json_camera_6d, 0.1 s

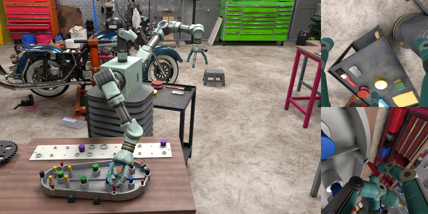R -195 333 1242, -30 89 -35, -26 -42 -87, 22, tips 0 28 103, 13 6 147, -13 7 148. L 266 -328 2147, -2 91 42, -33 40 -86, 142, tips 0 82 147, 71 -41 147, -71 -41 147. Base. Camera 1909, 1 -91 -42
{"right": {"position": [-0.195, 0.333, 1.242], "rotation": [0.919, 0.167, -0.358, -0.261, -0.424, -0.867], "gripper": 0.022, "thumb": [0.000, 0.028, 0.103], "index": [0.013, 0.006, 0.147], "middle": [-0.013, 0.007, 0.148]}, "left": {"position": [0.266, -0.328, 2.147], "rotation": [0.944, 0.153, -0.291, -0.328, 0.396, -0.858], "gripper": 0.142, "thumb": [0.000, 0.082, 0.147], "index": [0.071, -0.041, 0.147], "middle": [-0.071, -0.041, 0.147]}, "base": [0.000, 0.000, 0.000]}

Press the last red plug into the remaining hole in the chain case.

{"right": {"position": [-0.196, 0.340, 1.246], "rotation": [0.919, 0.167, -0.358, -0.261, -0.424, -0.867], "gripper": 0.020, "thumb": [0.000, 0.028, 0.103], "index": [0.012, 0.006, 0.147], "middle": [-0.011, 0.006, 0.147]}, "left": {"position": [0.265, -0.328, 2.147], "rotation": [0.944, 0.154, -0.291, -0.328, 0.395, -0.858], "gripper": 0.142, "thumb": [0.000, 0.082, 0.147], "index": [0.071, -0.041, 0.147], "middle": [-0.071, -0.041, 0.147]}, "base": [0.000, 0.000, 0.000]}
